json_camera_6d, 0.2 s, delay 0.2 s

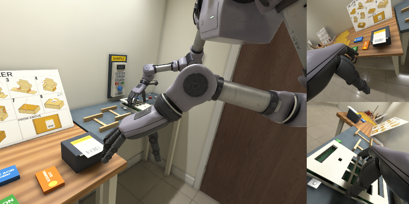R -104 10 1132, -11 95 28, -60 16 -78, 96, tips 15 -16 121, 26 110 123, 5 110 124, -16 110 120, -39 98 105. L -47 128 398, -13 94 32, 99 14 1, 96, tips 15 12 123, 26 -105 124, 5 -106 125, -16 -106 122, -40 -102 103. Base. Camera 443, 13 -94 -32
{"right": {"position": [-0.104, 0.010, 1.132], "rotation": [0.791, 0.252, -0.557, -0.602, 0.158, -0.783], "gripper": 0.096, "thumb": [0.015, -0.016, 0.121], "index": [0.026, 0.110, 0.123], "middle": [0.005, 0.110, 0.124], "ring": [-0.016, 0.110, 0.120], "little": [-0.039, 0.098, 0.105]}, "left": {"position": [-0.047, 0.128, 0.398], "rotation": [0.038, -0.323, 0.946, 0.991, 0.137, 0.006], "gripper": 0.096, "thumb": [0.015, 0.012, 0.123], "index": [0.026, -0.105, 0.124], "middle": [0.005, -0.106, 0.125], "ring": [-0.016, -0.106, 0.122], "little": [-0.040, -0.102, 0.103]}, "base": [0.000, 0.000, 0.000]}

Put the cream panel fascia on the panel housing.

{"right": {"position": [-0.103, 0.021, 1.137], "rotation": [0.790, 0.258, -0.556, -0.602, 0.163, -0.781], "gripper": 0.096, "thumb": [0.014, -0.005, 0.123], "index": [0.026, 0.100, 0.126], "middle": [0.005, 0.102, 0.126], "ring": [-0.016, 0.105, 0.122], "little": [-0.038, 0.098, 0.105]}, "left": {"position": [-0.048, 0.127, 0.398], "rotation": [0.038, -0.322, 0.946, 0.991, 0.137, 0.007], "gripper": 0.096, "thumb": [0.015, 0.012, 0.123], "index": [0.026, -0.105, 0.124], "middle": [0.005, -0.106, 0.125], "ring": [-0.016, -0.106, 0.122], "little": [-0.040, -0.102, 0.103]}, "base": [0.000, 0.000, 0.000]}
